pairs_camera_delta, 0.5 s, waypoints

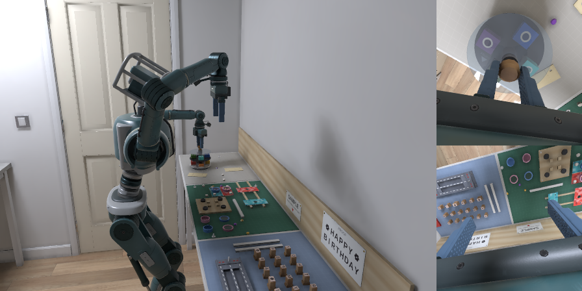R 1 -116 1270, 0 96 28, -19 -27 94, 110. L -121 3 2171, 0 96 28, 55 23 -80, 30. Base. Camera 1551, 0 -96 -27

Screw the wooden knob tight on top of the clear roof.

R: position x=+0 y=+0 z=+0 | L: position x=+0 y=+0 z=-1 rotation rx=+0.0 ry=+2.6 rz=+0.7 grip=+11 | base forward=+0 left=+0 turn_left=+0.0
